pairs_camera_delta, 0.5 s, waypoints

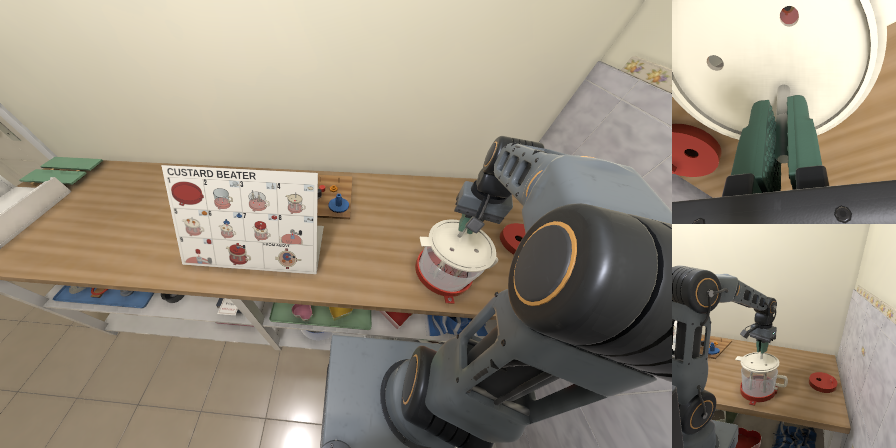R 326 1 566, 0 65 76, -91 -31 27, 9. Base. Camera 627, 0 -65 -76

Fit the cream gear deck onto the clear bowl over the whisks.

position x=+1 y=+7 z=+7 rotation rx=+0.0 ry=+0.1 rz=-0.1 grip=-9 | base forward=+0 left=+0 turn_left=+0.0
